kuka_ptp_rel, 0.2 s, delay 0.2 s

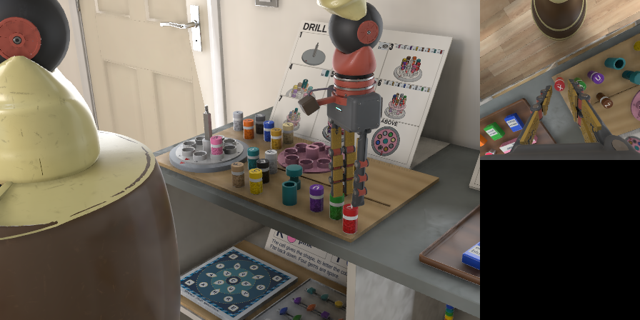R joints 27 14 42 97 0 26 -3, 468 -220 92, 0 0 -100, 41 91 0, 36. Torso joints 305. Base. Camera -297 -745 550, 64 66 -40, 71 -71 -5

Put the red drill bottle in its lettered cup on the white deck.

PTP_REL {A1 -0.14, A2 1.08, A3 0.47, A4 -0.62, A5 -0.01, A6 -0.92, A7 0.14}
